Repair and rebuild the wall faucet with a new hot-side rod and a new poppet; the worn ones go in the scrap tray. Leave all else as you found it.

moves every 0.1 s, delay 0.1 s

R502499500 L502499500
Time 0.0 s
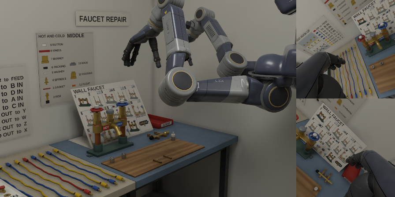C512 R535541654500600500417500556096t515488623i521606624m504606625r487607622l472604602e581538587 L497533559500600500583500445096t515512623i521394624m504394625r487393622l472396602e522543498

R502497500 L502497500
R502491500e500492501 L502490501e500492501
R502483501e500484502 L502482501e500484501
R502477501e500480503 L502477500e500479502
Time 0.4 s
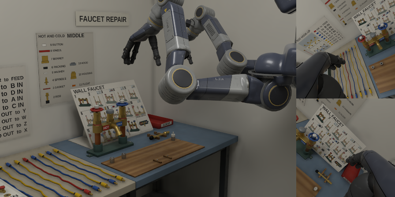C512 R535537654500600500417500556096t515488623i521606624m504606625r487607622l472604602e581534588 L497529559500600500583500444096t515512623i521394624m504394625r487393622l472396602e522539498

R502479500e500481503 L502479500e499480501
R502481500e499482501 L502481500e500482501
R501481500e499481501 L502481500e500482500
R501479500e500479501 L501478500e500480501
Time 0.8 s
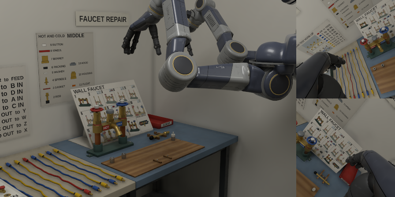C512 R535530654500600500417500556096t515488623i521606624m504606625r487607622l472604602e581528588 L497521559500600500583500444096t515512623i521394624m504394625r487393622l472396602e522532498

R502481500e500481501 L502480500e500481501
R503482501e499483501 L502482501e500483501
R502483501e499483500 L502484501e499484500
R502488500e499487499 L502488500e500488499
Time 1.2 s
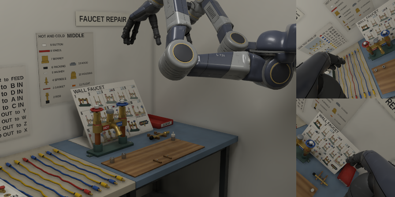C512 R535520654500600500417500556096t515488623i521606624m504606625r487607622l472604602e581517588 L497512559500600500583500444096t515512623i521394624m504394625r487393622l472396602e522522498

hold
hold
hold
hold
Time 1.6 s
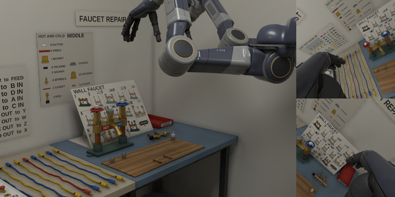C512 R535520654500600500417500556096t515488623i521606624m504606625r487607622l472604602e581516587 L497511559500600500583500445096t515512623i521394624m504394625r487393622l472396602e522521498

R502499501
hold
Re496510510
Re494517516
Re495516516
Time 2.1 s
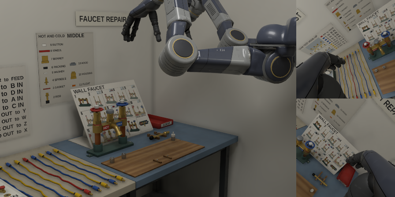C512 R535519654500600500417500556096t515488623i521606624m504606625r487607622l472604602e579520590 L497510559500600500583500444096t515512623i521394624m504394625r487393622l472396602e522520498

Re497511512
hold
hold
hold
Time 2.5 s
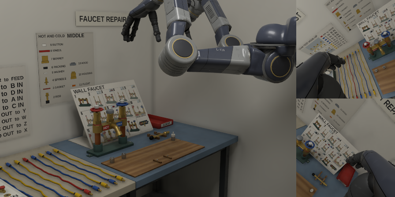C512 R535520654500600500417500556096t515488623i521606624m504606625r487607622l472604602e578523593 L496511559500600500583500445096t515512623i521394624m504394625r487393622l472396602e522521498

B503502500
B509506501
B518511503
B526515504
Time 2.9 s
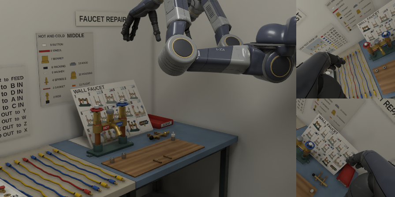C512 R534519654500600500417500556096t515488623i521606624m504606625r487607622l472604602e576523593 L496510559500600500583500445096t515512623i521394624m504394625r487393622l472396602e520521497

B534520505
B540524505
B545527506
B548529507
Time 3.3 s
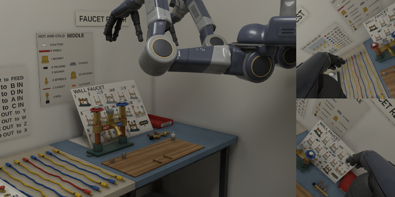C512 R512520654500600500416500554096t515488623i521606624m504606625r487607622l472604602e554523593 L475511558500600500584500446096t515512623i521394624m504394625r487393622l472396602e499521496

B550531507
B551531507
B550531507
L502499501 B548529507
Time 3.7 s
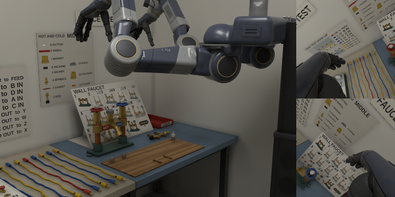C512 R488519652500600500415500553096t515488623i521606624m504606625r487607622l472604602e533523592 L453511555500600500585500448096t515512623i521394624m504394625r487393622l472396602e481521495

B545527506
B540524506
B534521505
B527516504
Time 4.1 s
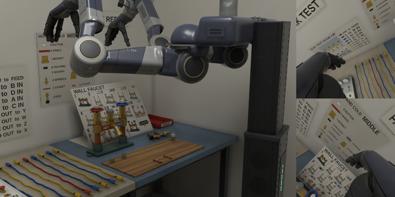C512 R462520650501600500414500551096t515488623i521606624m504606625r487607622l472604602e510523591 L429511553500600500586500449096t515512623i521394624m504394625r487393622l472396602e459520493

B519511503
B510506501
hold
hold
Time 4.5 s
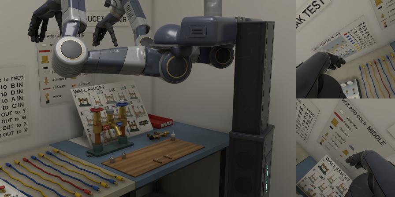C512 R451520648501600500414500550096t515488623i521606624m504606625r487607622l472604602e499523590 L419511551501600500587500450096t515512623i521394624m504394625r487393622l472396602e449520492

hold
hold
hold
hold
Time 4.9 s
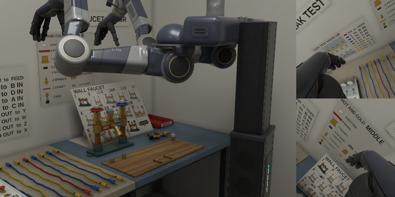C512 R452519649500600500414500550096t515488623i521606624m504606625r487607622l472604602e499523591 L420510551500600500587500450096t515512623i521394624m504394625r487393622l472396602e449521492

hold
hold
hold
hold
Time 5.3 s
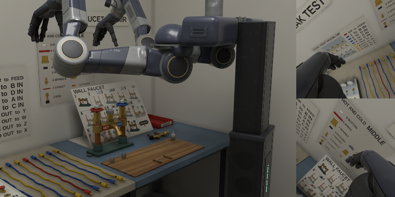C512 R452519649500600500414500550096t515488623i521606624m504606625r487607622l472604602e499523591 L419511551500600500587500450096t515512623i521394624m504394625r487393622l472396602e449520492

hold
Li501500500r500507501l500501500
Li502500500m501500500r500533498l502518507
Lm502500500r502561474l505549500
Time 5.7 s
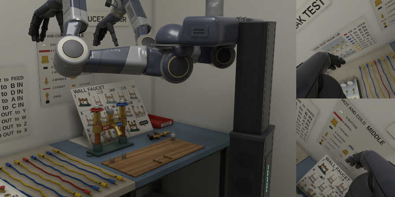C512 R451519649500600500414500550096t515488623i521606624m504606625r487607622l472604602e499523591 L419511551500600500587500450096t515512623i522395624m504394625r487398622l472397603e449521492

Li502500500r502554453l507562474
Lr504529453l505542454
Lr502506474l503513462
Lr500501491l501500483
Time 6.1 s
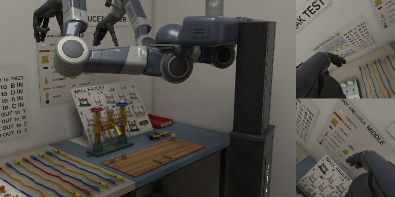C512 R452519649500600500414500550096t515488623i521606624m504606625r487607622l472604602e499523591 L420511551500600500587500450096t515512623i524395624m506394625r490460578l478461580e449521492

Lr500500495l501500494
Lr500500496l500500496
Ri501500500r500494501l500499500 Ll500500498
Ri502500500m501500500r500467498l502482507 Ll500500499
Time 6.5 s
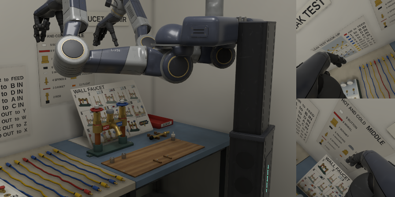C512 R451519649500600500414500550096t515488623i521606624m504606625r487607622l472604602e499523591 L419511551500600500587500450096t515512623i524395624m506394625r490460567l479461560e449521492

Rm502500500r502439474l505451500
Ri502500500m502500500r502446453l507438474
Rr504471452l505458454
Rr502494474l503487462
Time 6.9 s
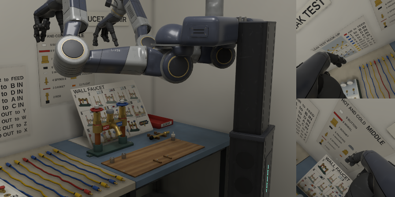C512 R452519649500600500414500550096t515488623i523605624m506606625r489546596l475553601e499523591 L420511551500600500587500450096t515512623i524395624m506394625r490460566l479461560e449521492

Rr500499492l501500483
Rr500500495l501500494
R502499501l500500496
R502497503500501502500r500500498l500500498
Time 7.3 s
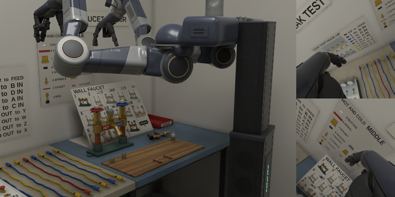C512 R452519649500600500414500550096t515488623i524605624m506606625r490540568l479539561e499523591 L419511551500600500587500450096t515512623i524395624m506394625r490460566l479461560e449521492

R503493508500503504500r500500499l500500499e498502509
R505488513500506507500e497504514
R507484518500508510500e497506517
R508478522500509513500e497507522
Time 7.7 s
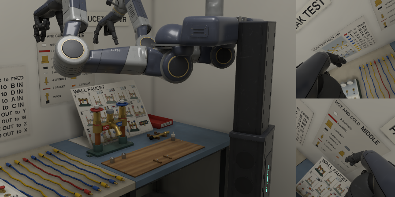C512 R452517652495600500416495554096t515488623i524605624m506606625r490540566l479539560e498523593 L419511551500600500587500450096t515512623i524395624m506394625r490460566l479461560e449520492

R510472524501510515500e497508528
R513467525502510518500e498510532
R515464524503510520500e499511538
R517461521504509521500e502511542 Le500499499
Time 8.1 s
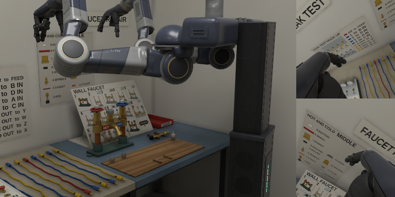C512 R455503663469595505430474567096t515488623i524605624m506606625r490540566l479539560e497528609 L420511551500600500587500450096t515512623i524395624m506394625r490460566l479461560e449521492

R519459516505507521500e506510545
R521459510507505520500e510511550
R521461503509503519500e514511551
R520468495510501516500e519512552
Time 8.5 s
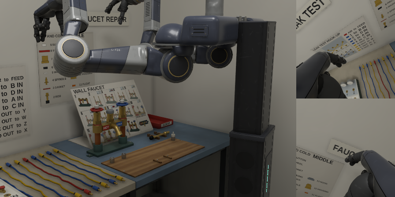C512 R461486669446583516447452570096t515488623i524605624m506606625r490540566l479539560e499531625 L420510551500600500587500450096t515512623i524395624m506394625r490460566l479461560e449520491

R517476488512498512500e525512554
R514487483512496507500e531509554
R510501479512494503500e536510551
R506515478511493498500e540509547
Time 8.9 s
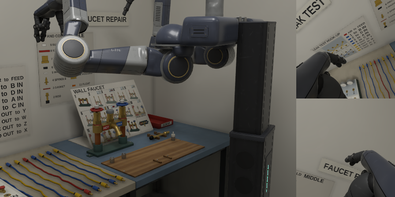C512 R467476665432567529457431559096t515488623i524605624m506606625r490540566l479539560e510535648 L420511551500600500587500450096t515512623i524395624m506394625r490460566l479461560e449520491

R504529479508493493500e543505542
R503543481505493488500e546504538
R505555484502493485500e548505533
R508565488499494483500e550505528
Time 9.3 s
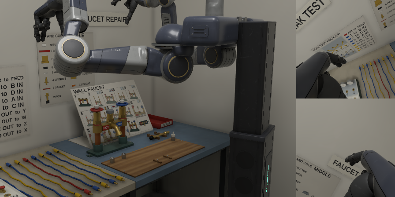C512 R468488656435570532445429545096t515488623i524605624m506606625r490540566l479539560e528537667 L420510551500600500587500450096t515512623i524395624m506394625r490460566l479461560e449520491

R514571491496496480500e548505523
R520572493494497479500e547503518
R525571494492498479500e546502514
R529567495490500480500e543502510
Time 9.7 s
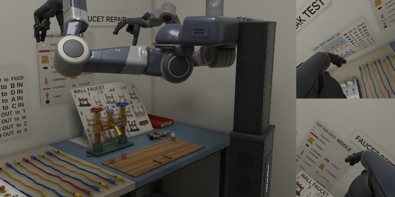C512 R476523651459588524423453543096t515488623i524605624m506606625r490540566l479539560e554539679 L420510551500600500587500450096t515512623i524395624m506394625r490460566l479461560e449520491

R532561494489501481500e536502505
R532553493489502482500e532501504
R531545493490502485500e528501501
R528536493491502487500e525499501
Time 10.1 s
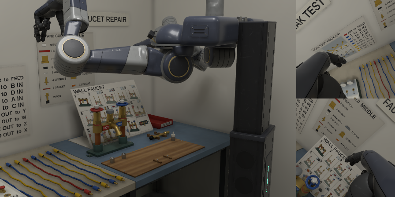C512 R490549649485598510415482550096t515488623i524605624m506606625r490540566l479539560e569541681 L420510551500600500587500450096t515512623i524395624m506394625r490460566l479461560e449520491

R524527494493502490500e518499499
R518518495495502493500e511501499
R511511496497501495500e505500500
R505504498
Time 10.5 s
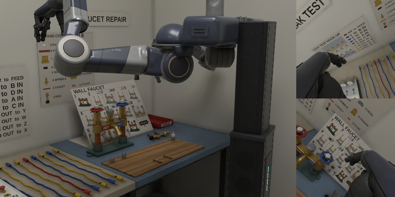C512 R500560646499600501416499554096t515488623i524605624m506606625r490540566l479539560e576541681 L420510551500600500587500450096t515512623i524395624m506394625r490460566l479461560e449520491

hold
hold
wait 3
R502499499
hold
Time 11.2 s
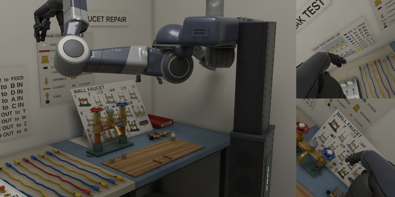C512 R500561646500600500416500554096t515488623i524605624m506606625r490540566l479539560e576540681 L420510551500600500587500450096t515512623i524395624m506394625r490460566l479461560e449520491

hold
R497506521t500502501i500496501m500498500 L508510519t500498501i500504501m500502500e500498500
R494514542500501500500t500510501i500486501m500489500 L514521538t500490501i500514501m500511500e500492503
R494518552t500511501i500486501m500488500 L518525547500499500500t500489501i500514501m500512500e499491507
